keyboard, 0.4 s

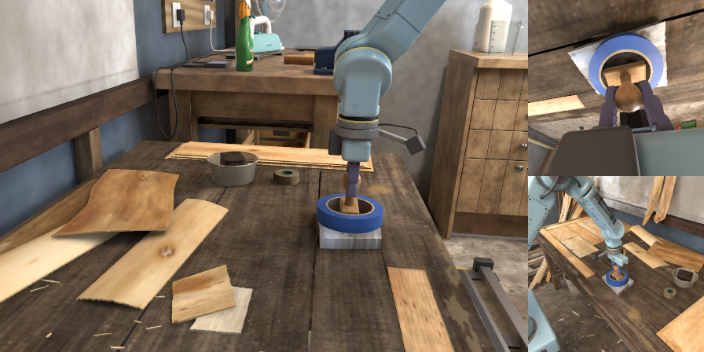R 149 269 716, 0 100 1, 14 0 99, 30. Camera 350, 0 33 94, 100 -1 0

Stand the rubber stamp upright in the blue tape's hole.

> f9 x29
